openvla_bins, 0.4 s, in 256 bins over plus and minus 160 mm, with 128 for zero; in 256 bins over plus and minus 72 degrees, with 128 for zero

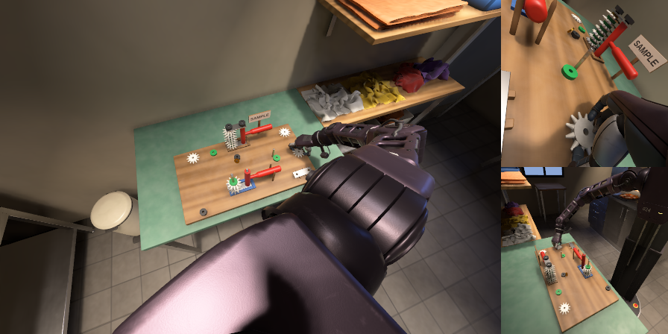R 220 -65 820, 0 48 88, -90 -38 20, 26, tips 13 13 91, 13 65 91, 5 37 60, -8 34 53, -18 33 48. Base. Head -39 62. Camera 711, 0 -47 -88

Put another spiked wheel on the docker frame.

113 128 108 128 123 120 70 128 128 128 128 128 128 128 128 126 128 129 126 128 129 127 128 128 128 128 128
